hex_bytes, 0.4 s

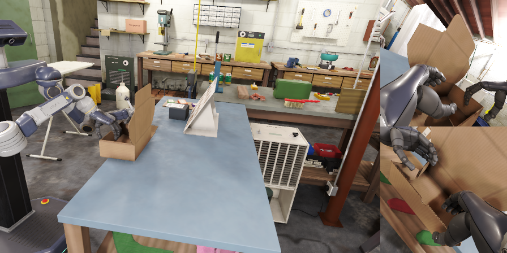R -340 500 1025, 3 100 1, 98 -3 19, 56, tips 15 12 124, 21 83 126, 4 83 125, -13 83 122, -27 85 109. L -263 482 1167, -25 14 -96, -87 39 29, 57, tips 20 -14 125, 21 -86 126, 4 -86 125, -11 -88 122, -22 -91 108. Base. Camera 575, 3 38 92, 100 -7 0

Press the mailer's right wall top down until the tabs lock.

6BD7AC6E881780E4566E98017FF7FF7FF7E57FF8017EB80080080080080080080080080080080080080059D800800800800800800800800800800800800800800800800800800
